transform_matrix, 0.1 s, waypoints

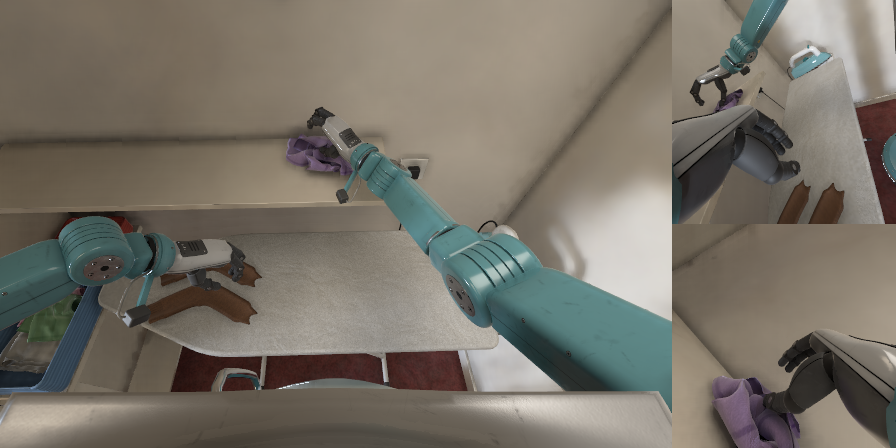R 662 40 1242, 65 49 -58, 46 36 81, 47, tips 15 16 125, 21 77 125, 4 78 126. L 329 211 1173, 0 0 -100, -59 81 0, 21, tips 15 -29 124, 21 -65 125, 4 -65 125. Base. Head 0 54. Camera 84 0 1698, 58 0 -81, 0 -100 0
right matrix: -0.607 0.464 0.645 0.662 0.795 0.355 0.492 0.040 -0.001 0.811 -0.584 1.242; gripper: 0.047; thumb: 0.015 0.016 0.125; index: 0.021 0.077 0.125; middle: 0.004 0.078 0.126
left matrix: -0.805 -0.593 0.002 0.329 -0.593 0.805 -0.002 0.211 0.000 -0.003 -1.000 1.173; gripper: 0.021; thumb: 0.015 -0.029 0.124; index: 0.021 -0.065 0.125; middle: 0.004 -0.065 0.125
base: 0.000 0.000 0.000
head: -0.001 0.950

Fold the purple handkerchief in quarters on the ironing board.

right matrix: -0.569 0.457 0.684 0.666 0.822 0.322 0.469 0.041 -0.005 0.829 -0.559 1.244; middle: 0.004 0.077 0.126
left matrix: -0.799 -0.601 0.005 0.329 -0.601 0.799 -0.007 0.211 0.000 -0.008 -1.000 1.174; thumb: 0.015 -0.028 0.125; index: 0.021 -0.064 0.125; middle: 0.004 -0.066 0.125
head: -0.004 0.950
